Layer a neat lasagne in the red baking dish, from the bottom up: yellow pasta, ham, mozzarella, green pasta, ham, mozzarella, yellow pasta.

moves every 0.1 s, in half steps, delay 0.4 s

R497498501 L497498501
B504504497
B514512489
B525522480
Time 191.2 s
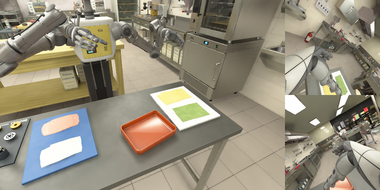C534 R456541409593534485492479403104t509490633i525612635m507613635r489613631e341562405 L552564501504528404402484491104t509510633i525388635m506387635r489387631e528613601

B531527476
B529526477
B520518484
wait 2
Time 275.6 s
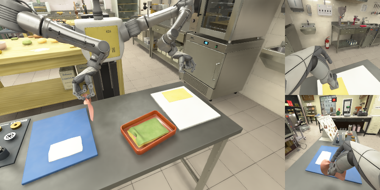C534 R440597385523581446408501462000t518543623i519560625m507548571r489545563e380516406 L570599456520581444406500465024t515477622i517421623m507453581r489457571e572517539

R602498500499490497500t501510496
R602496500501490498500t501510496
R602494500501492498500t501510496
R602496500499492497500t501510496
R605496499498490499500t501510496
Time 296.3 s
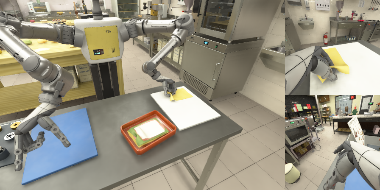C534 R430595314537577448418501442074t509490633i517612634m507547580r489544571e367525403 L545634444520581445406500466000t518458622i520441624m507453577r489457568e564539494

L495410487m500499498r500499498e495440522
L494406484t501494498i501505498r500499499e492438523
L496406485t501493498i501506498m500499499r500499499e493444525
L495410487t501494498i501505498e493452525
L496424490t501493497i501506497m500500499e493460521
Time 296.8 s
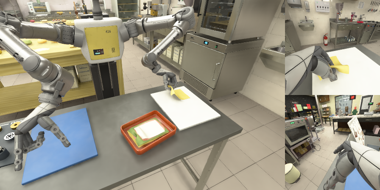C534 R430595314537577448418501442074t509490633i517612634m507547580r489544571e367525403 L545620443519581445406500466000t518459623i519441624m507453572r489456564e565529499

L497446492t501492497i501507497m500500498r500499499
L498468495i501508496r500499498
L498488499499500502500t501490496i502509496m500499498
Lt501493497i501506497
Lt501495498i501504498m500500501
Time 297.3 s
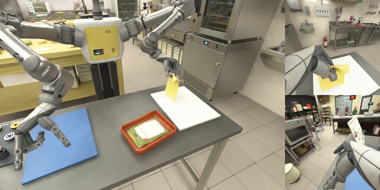C534 R430595314537577448418501442074t509490633i517612634m507547580r489544571e367525403 L544596439519581445406500466000t518459623i519441624m507452571r489454563e563514506

Lr500501501
Lm500501502r500501502
hold
L500500504m500500501
Lm500500501r500500501
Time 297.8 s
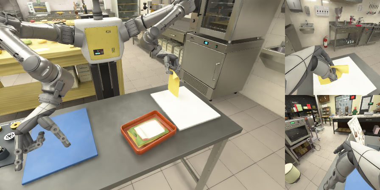C534 R430595314537577448418501442074t509490633i517612634m507547580r489544571e367525403 L543592438519581444406499466000t518459623i519441624m507451568r489454561e562512508

hold
hold
L499498502
L496498494500498500500
L492498479500496500500
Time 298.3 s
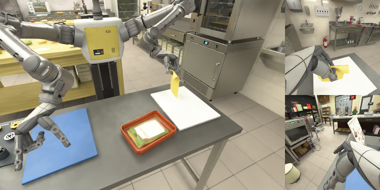C534 R430595314537577448418501442074t509490633i517612634m507547580r489544571e367525403 L544592438519581444406499466000t518459623i519441624m507452571r489454563e563512508

L484498452501494498500
L474498424499490497500
L466498407498486499500
L464500400500486500500t501494498i501506498
L464498400500486500500t501493497i501507497m500500499r500500499
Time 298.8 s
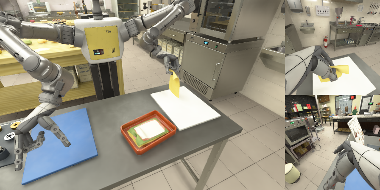C534 R430595315537577448418501442074t509490633i517612634m507547580r489544571e367525403 L543592436520581445406499465000t518459623i519441624m507452571r489454563e562512506

L464496400498486499500t501492497m500499498r500499498
L466498401496486498500t501491497i501508496
L465500403498486499500t501490496i501509495m500499498r500499498
L469512419497488501500t501490496
L479532448t501490496
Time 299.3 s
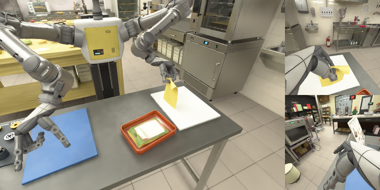C534 R430595314537577448418501442074t509490633i517612634m507547580r489544571e367525403 L535593411527581448411500454000t518459623i520441624m507452571r489454563e548517483

L485546470496498498500t501490496
L485552485t501490496
L474548485t501491497i502508497
L460538476t501492497i501507497
L449530467t501495498i501504498
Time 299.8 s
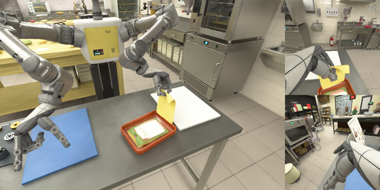C534 R429595314537577448418501442074t509490633i517612634m507547580r489544571e367525403 L527596388533581452417500444000t518459623i519441624m507451568r489453560e531525465

L445528466m500501501r500501501
L448530469t501494498i501505498m500501502r500501502
L455530472t501493497i501506497m500501501r500501501
L459530474t501492497i501507497
L459534474t501494498i501505498r500500499
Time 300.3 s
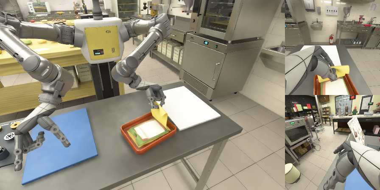C534 R429595314537577448418501442074t509490633i517612634m507547580r489544571e367525403 L518608381533580451417500443000t518459623i519441624m507451568r489453560e521535456

L462532477
L468526482t501493497i501506497
L481516490t501494498m500499499
Li501505498m500500501r500500501
hold
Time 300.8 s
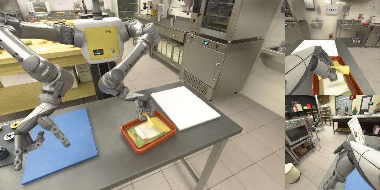C534 R430595314537577448418501442074t509490633i517612634m507547580r489544571e367525403 L505617372534581451418500443000t518459623i519441624m507452569r489454561e506545450

Lr500500502
L500498504i500505498m500500501
hold
Lt500496498i500503498m500500501r500501501
Lt499504499i499495499m500500502r500501503
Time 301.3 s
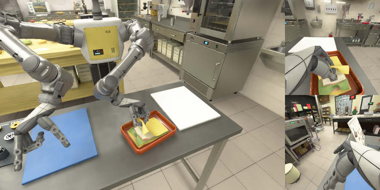C534 R429595314537577448418501442074t509490633i517612634m507547580r489544571e367525403 L501621369533580451417500444000t518459623i520441624m507452570r489454562e499549448

Lt498514500i498485500m500500505r500501506
Lt497518500i498482500r500501506
Lr500501505
Lm499501505
hold
hold
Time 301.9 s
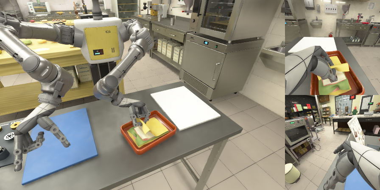C534 R429595314537577448418501442074t509490633i517612634m507547580r489544571e367525403 L501621369533580451417500444003t517463622i518435623m507452573r489455566e500549448

hold
L501496503
L501494503
L500492504
L500492504
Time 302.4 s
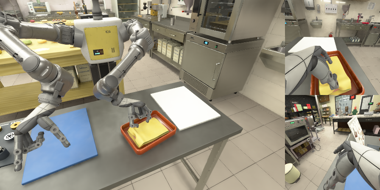C534 R429595314537577448418501442074t509490633i517612634m507547580r489544571e367525403 L501621369533580451417500444023t515477622i517422624m506453580r489456571e500549448

L501492503
hold
hold
hold
hold
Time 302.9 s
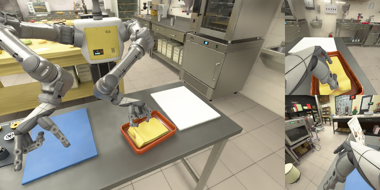C534 R429595314537577448418501442074t509490633i517612634m507547580r489544571e367525403 L500620369533580451417500444023t515477622i517422624m506453580r489456571e500549448

hold
L502496505
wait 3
L506510501498500495500
L512524498496500490500
L512534497496502485500
L510536496496502485500
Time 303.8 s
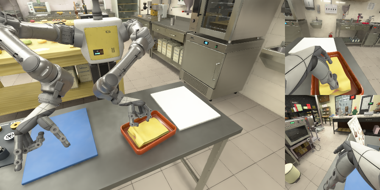C534 R429595314537577448418501442074t509490633i517612634m507547580r489544571e367525403 L501620369533580451417500444023t515477622i517422624m506453580r489456571e500548448

L506530501496500490500
L505524504
L502520505
L500516504
L497510501
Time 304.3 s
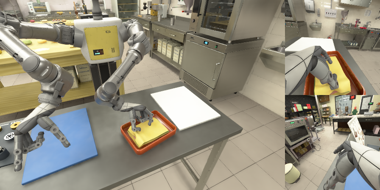C534 R429595314537577448418501442074t509490633i517612634m507547580r489544571e367525403 L503626368540576448417506444023t515477622i517422624m506453580r489456571e496554448

L494502498
L492488499
L494476499
L499460502
L500448504
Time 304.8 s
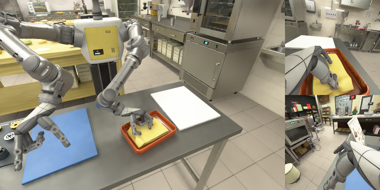C534 R429595314537577448418501442074t509490633i517612634m507547580r489544571e367525403 L503632368542574448418507444023t515477622i517422624m506453580r489456571e493559448

L502452505
L503468503
L501484503
L501494503
hold
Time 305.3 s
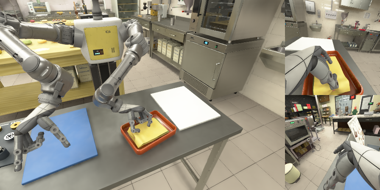C534 R429595314537577448418501442074t509490633i517612634m507547580r489544571e367525403 L502624367542574448417507444023t515477622i517422624m506453580r489456571e494554447

hold
L500482504t500501500i500498500
L502464505t499505501i499495501
L509440508t498508504i499492504
L517424516t497513507i500492506
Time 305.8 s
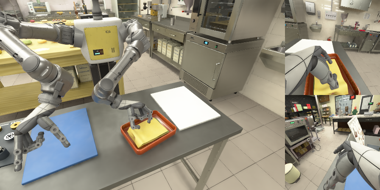C534 R429595314537577448418501442074t509490633i517612634m507547580r489544571e367525403 L502620367542574448417507444023t515477622i517422624m506453580r489456571e494551447

L539426530t497511509i500493508
L559440545t497512507i500489508
L574462556t498509504i500492505
L583478561t498508501i500488502
L584486562t498509500i500489500
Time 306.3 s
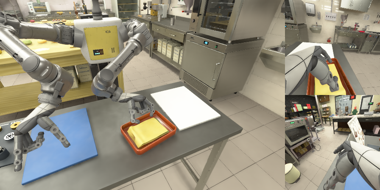C534 R429595314537577448418501442074t509490633i517612634m507547580r489544571e367525403 L504609368542574447417507444036t513485627i516414628m506453580r489456571e499542449

L584486562t498508500i500491500
L584486562t498509499i500492499
L584486562
L584486562
L584488564
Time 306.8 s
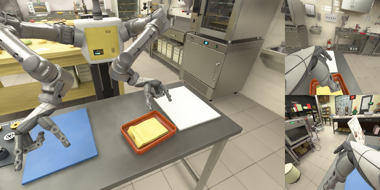C534 R430595314537577448418501442074t509490633i517612634m507547580r489544571e367525403 L523599382541574447417507444061t510501634i516396635m506453580r489456571e521528458

L584488564
L583486561
L581486561
L574486556
L555490543
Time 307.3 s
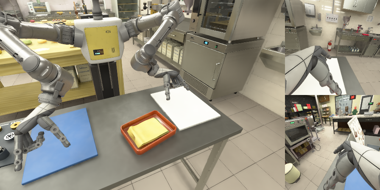C534 R430595314537577448418501442074t509490633i517612634m507547580r489544571e366525403 L545596398541574447417507444073t509510633i516389635m506453580r489456571e541521473

L536494528
L516496513
hold
hold
hold
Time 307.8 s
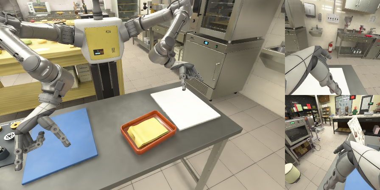C534 R430595314537577448418501442074t509490633i517612634m507547580r489544571e366525403 L565593412541574447417507444073t509510633i516389635m506453580r489456571e555517491

hold
hold
L497498501
hold
hold
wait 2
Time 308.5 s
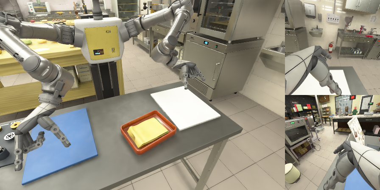C534 R430595314537577448418501442074t509490633i517612634m507547580r489544571e367525403 L567593414542574448417507444073t509510633i516389635m506453580r489456571e556516492

hold
hold
hold
hold
hold
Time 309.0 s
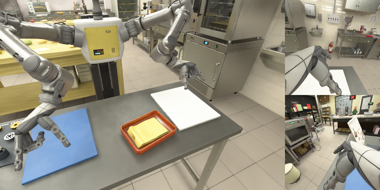C534 R430595314537577448418501442074t509490633i517612634m507547580r489544571e367525403 L567593414542574448417507444073t509510633i516389635m506453580r489456571e556516492

hold
hold
hold
hold
hold
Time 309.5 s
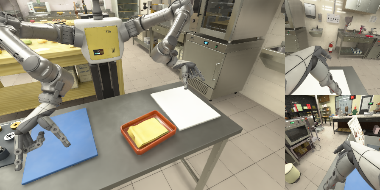C534 R430595314537577448418501442074t509490633i517612634m507547580r489544571e367525403 L567593414542574448417507444073t509510633i516389635m506453580r489456571e556516492

done
